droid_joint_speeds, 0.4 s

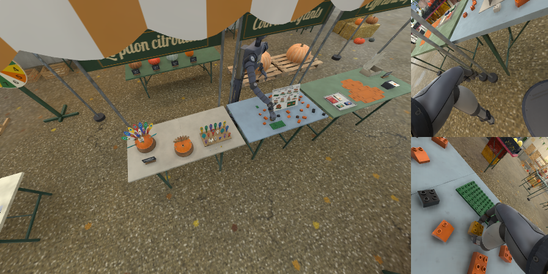R joints 50 43 -69 42 56 -30 31, 648 -487 824, -1 0 -100, 95 -33 -1, 14, tips 16 27 124, 17 67 125, 6 45 63, -10 43 56, -22 42 51. L joints -60 6 5 136 5 -43 7, 187 249 847, -5 -2 -100, -100 -6 6, 96, tips 15 12 123, 21 -106 124, 4 -106 125, -13 -107 122, -28 -104 102. Torso joints 820. Base. Camera 685 -1958 2259, -35 43 -83, 81 59 -4

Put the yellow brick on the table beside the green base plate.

[0.00, -0.06, 0.01, -0.11, 0.05, 0.04, -0.08, 1.00, 0.000, 0.000, 0.000, 0.000, 0.000, 0.000, 0.000, 0.000, 0.000, 0.000, 0.000, 0.000, 0.000, 0.000, 0.000, 0.01, 0.00, 0.00, 0.00, 0.00, -0.01, 0.00, 0.00, 0.000, 0.000, 0.000, 0.000, 0.000, 0.000, 0.000, 0.000, 0.000, 0.000, 0.000, 0.000, 0.000, 0.000, 0.000, 0.000, 0.000, 0.000, 0.000]
